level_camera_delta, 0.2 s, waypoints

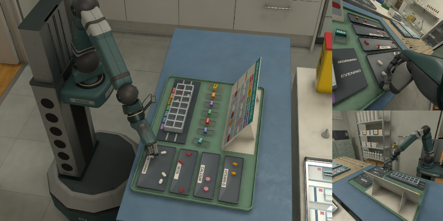R -90 1261 1067, 14 99 4, 35 -1 -94, 12, tips 17 28 106, 18 66 108, 6 43 74. Base. Camera 1275, -2 70 71, 100 3 0

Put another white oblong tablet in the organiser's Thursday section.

R503509500500501499501t500500501i499500500m500500499 B500500500
